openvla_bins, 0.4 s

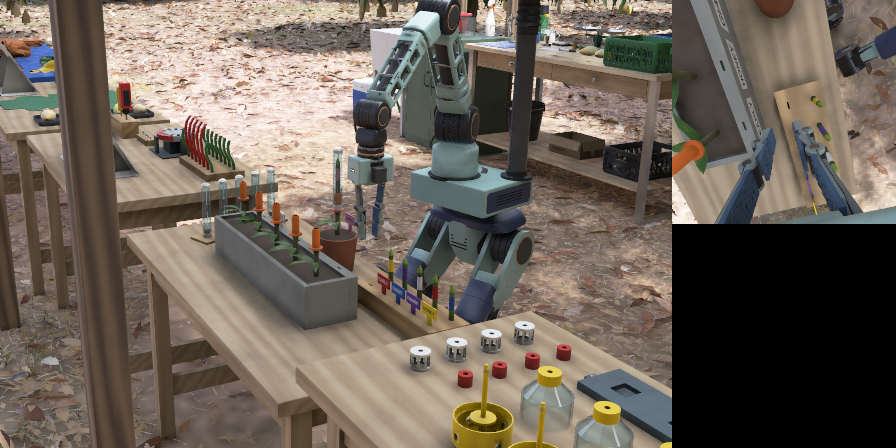R 80 12 2058, -1 95 32, 89 -14 44, 28. Camera 1550, 1 -95 -31

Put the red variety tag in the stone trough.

154 158 106 128 128 128 52
